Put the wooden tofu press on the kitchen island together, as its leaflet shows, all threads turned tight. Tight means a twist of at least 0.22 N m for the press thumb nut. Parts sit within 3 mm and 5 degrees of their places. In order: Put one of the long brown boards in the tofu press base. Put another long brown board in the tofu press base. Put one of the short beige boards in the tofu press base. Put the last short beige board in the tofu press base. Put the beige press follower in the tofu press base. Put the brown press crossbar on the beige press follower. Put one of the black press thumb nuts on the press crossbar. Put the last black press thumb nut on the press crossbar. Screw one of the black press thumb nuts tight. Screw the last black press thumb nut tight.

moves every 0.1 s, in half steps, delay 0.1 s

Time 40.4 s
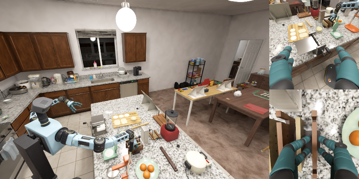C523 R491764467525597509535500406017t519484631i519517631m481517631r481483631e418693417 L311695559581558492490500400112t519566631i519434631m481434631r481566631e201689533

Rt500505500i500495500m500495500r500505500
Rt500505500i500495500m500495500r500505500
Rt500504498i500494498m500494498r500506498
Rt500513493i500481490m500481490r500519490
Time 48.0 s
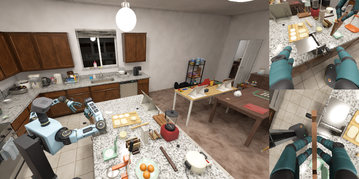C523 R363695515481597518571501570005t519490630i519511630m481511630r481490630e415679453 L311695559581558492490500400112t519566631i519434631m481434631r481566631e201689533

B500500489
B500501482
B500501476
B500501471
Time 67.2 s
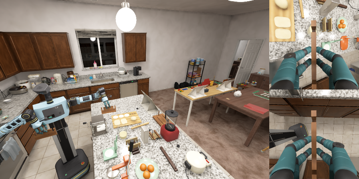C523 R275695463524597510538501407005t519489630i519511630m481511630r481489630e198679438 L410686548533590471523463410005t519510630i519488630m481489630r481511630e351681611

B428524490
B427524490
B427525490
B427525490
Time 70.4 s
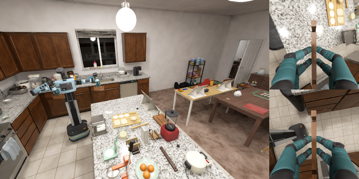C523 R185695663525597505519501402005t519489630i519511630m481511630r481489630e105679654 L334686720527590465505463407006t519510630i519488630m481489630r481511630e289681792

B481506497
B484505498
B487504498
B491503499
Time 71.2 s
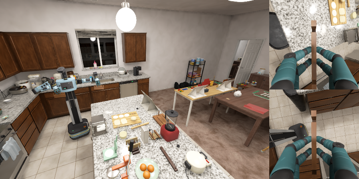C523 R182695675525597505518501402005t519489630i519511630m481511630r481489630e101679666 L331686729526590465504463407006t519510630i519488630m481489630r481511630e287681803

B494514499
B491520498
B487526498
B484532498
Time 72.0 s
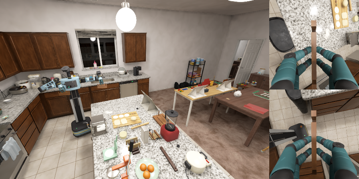C523 R193695694525597505517501401005t519489630i519511630m481511630r481489630e113679686 L344686747526590465503463407006t519510630i519488630m481489630r481511630e300681821

B474555496
B473558496
B472560496
B471562496
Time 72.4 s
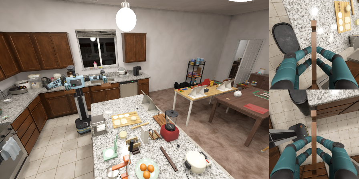C523 R209695718525597505516501401005t519489630i519511630m481511630r481489630e130679714 L360686769526590464502463407006t519510630i519488630m481489630r481511630e319681846

B469563496
B469564496
Rt500518491i500471482 B469565495
B470565495
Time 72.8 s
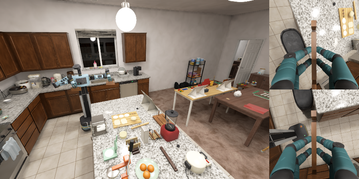C523 R224695739525597504514501401005t519489630i519511630m481511630r481489630e143679733 L375686789525590464501463407006t519510630i519488630m481489630r481511630e333681864

Li500530481 B470563496
B470562496
B471560496
B473557496
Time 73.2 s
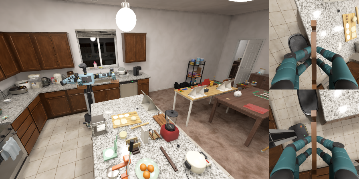C523 R243695766525597504513501401005t519489630i519511630m481511630r481489630e163679765 L395686814524590464499463407006t519510630i519489630m481489630r481511630e356681892

B475554496
B476550497
B478546497
B480542497
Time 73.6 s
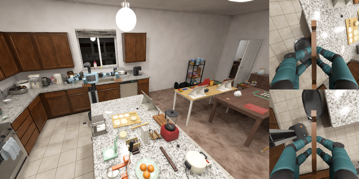C523 R255695784525597504512501401005t519489630i519511630m481511630r481489630e174679780 L408686830524590463498463407006t519510630i519489630m481489630r481511630e367681906

B483537497
B485531498
B488525499
B490520499
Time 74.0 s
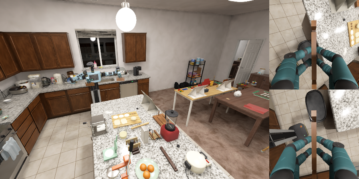C523 R266695800525597503511501401005t519489630i519511630m481511630r481489630e185679797 L419686844524590463498463407006t519510630i519489630m481489630r481511630e380681921

B493514499
B496507499
B499503499
B500502499
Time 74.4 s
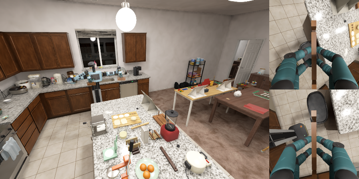C523 R270695804525597503511501401005t519489630i519511630m481511630r481489630e188679801 L423686848524590463497463407006t519510630i519489630m481489630r481511630e383681924

B501504499
B501507498
B501511496
B500514495
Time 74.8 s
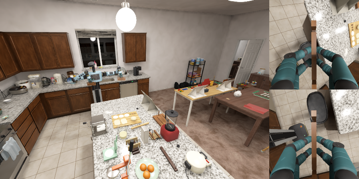C523 R270695804526597503510501401005t519489630i519511630m481511630r481489630e190679803 L424686847524590463497463407006t519510630i519489630m481489630r481511630e386681925

B501516495
B501518494
B501521493
B501524492
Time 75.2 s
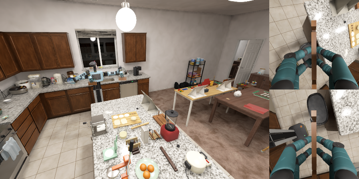C523 R275695807526597503509501400005t519489630i519511630m481511630r481489630e194679806 L429686848523590463496463407006t519510630i519489630m481489630r481511630e391681925

B502526492
B502529491
B502531490
B502534488
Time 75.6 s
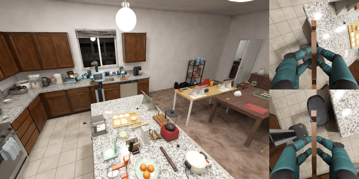C523 R283695810526597502506501400005t519489630i519511630m481511630r481489630e202679811 L437686848522590462493463407006t519510630i519489630m481489630r481511630e402681926

B502536488
B502538487
B502540487
B503543486
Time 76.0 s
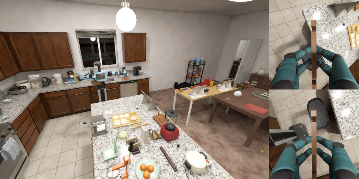C523 R293695815526597501503501400005t519489630i519511630m481511630r481489630e212679819 L449686847521590461490463408006t519510630i519489630m481489630r481511630e416681926

B503545485
B503547484
B503549484
B503551483
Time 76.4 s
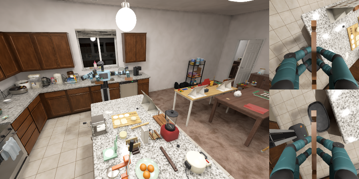C523 R307695821526597500498501400005t519489630i519511630m481511630r481489630e226679829 L464686846519590461486463408006t519510630i519489630m481489630r481511630e435681926

B503552483
B504554482
B504556482
B504557481
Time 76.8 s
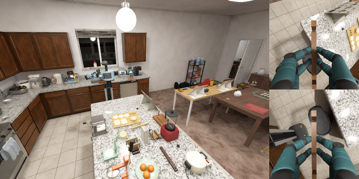C523 R323695827526597499493501400005t519489630i519511630m481511630r481489630e243679839 L482686844517590460481463409006t519510630i519489630m481489630r481511630e457681926

B504559480
B504560480
B504561480
B504562479
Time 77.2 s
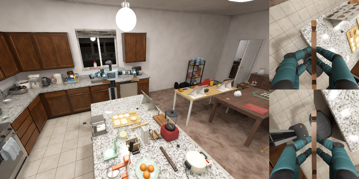C523 R342695832526597497487501401005t519489630i519511630m481511630r481489630e263679849 L501686839515590459476463410006t519510630i519489630m481489630r481511630e481681923

B504564479
B505565479
B505565478
B505566478
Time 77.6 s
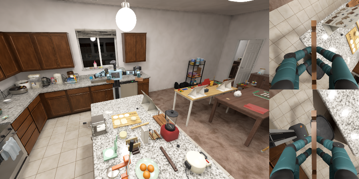C523 R363695837525597496481501402005t519489630i519511630m481511630r481489630e285679858 L522686834512590458470463412006t519510630i519489630m481489630r481511630e507681919

B504567478
B504567478
B505567478
B505568478
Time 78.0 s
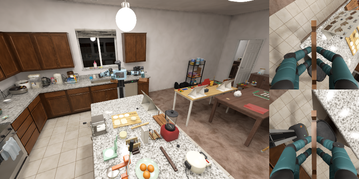C523 R385695841525597494474501403005t519489630i519511630m481511630r481489630e308679867 L544686827509590457464463414006t519510630i519489630m481489630r481511630e534681913

B505568477
B505568477
B505568477
B504568477
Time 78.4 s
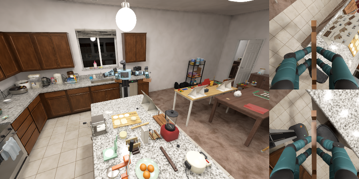C523 R407695843525597492468501405005t519489630i519511630m481511630r481489630e333679874 L565686818506590457458463417006t519510630i519489630m481489630r481511630e561681904

B504568478
B505568478
B505567478
B505566478
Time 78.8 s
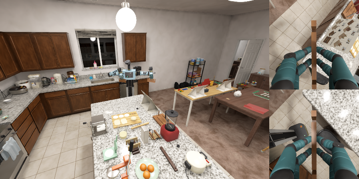C523 R430695844524597491462501408005t519489630i519511630m481511630r481489630e358679880 L585686808503590456453463420006t519510630i519489630m481489630r481511630e588681894

Rt500519491m500470481r500531479 B504565478
B504565478
B504564479
B505563480
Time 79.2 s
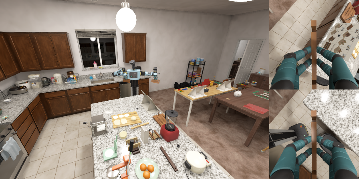C523 R452695842523597489455501410005t519489630i519511630m481511630r481489630e382679884 L605686797500590456448463423006t519510630i519489630m481489630r481511630e612681883

B505562480
B504560480
B504559480
B504558481
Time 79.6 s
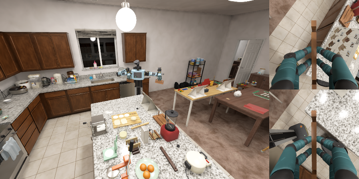C523 R473695840522597488450501413005t519489630i519511630m481511630r481489630e405679886 L622686785497590456443463427006t519510630i519489630m481489630r481511630e635681870

B504556481
B503554482
B503553482
Lt500483492i500530480m500527484 B503552483
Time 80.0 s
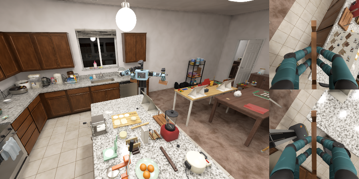C523 R491695837522597486445501416005t519489630i519511630m481511630r481489630e426679887 L637686774495590456439463430006t519510630i519489630m481489630r481511630e655681858

B503550484
B503547484
B503545485
B503543486
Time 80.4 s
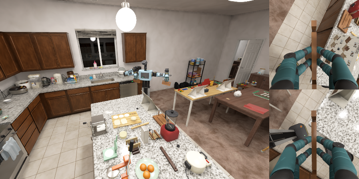C523 R508695833521597485441501419005t519489630i519511630m481511630r481489630e445679886 L651686763493590457436463433005t519510631i519489630m481489630r481511630e672681846

B503541486
B503539487
B502537488
B502535489
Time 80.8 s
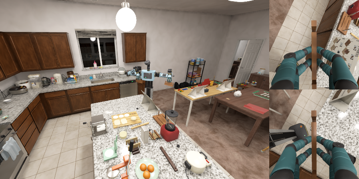C523 R521695830520597485438501422005t519489630i519511630m481511630r481489630e461679885 L660686753491590457433463436005t519510631i519489630m481489630r481511630e686681835

B502532489
B502529490
B501527491
B501525492
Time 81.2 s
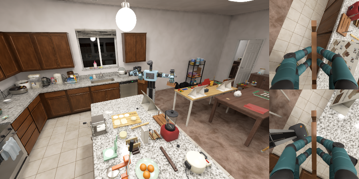C523 R531695826520597484435501424005t519489630i519511630m481511630r481489630e473679884 L669686746490590457431463438005t519510631i519489630m481489630r481511630e696681827

B501522493
B501519493
B501517494
B501514495
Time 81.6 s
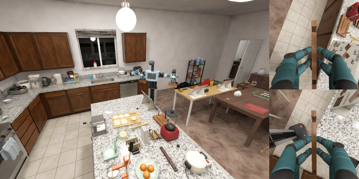C523 R539695824519597483433501425005t519489630i519511630m481511630r481489630e483679882 L674686740488590458429463440005t519511631i519489630m481489630r481511630e705681820

B501511497
B500508497
B500506498
hold
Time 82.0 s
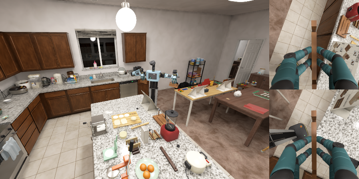C523 R542695823519597483433501426005t519489630i519511630m481511630r481489630e486679882 L676686737488590458429463441005t519510631i519489630m481489630r481511630e707681817

B501502500
B503504498
B506509496
B509514494
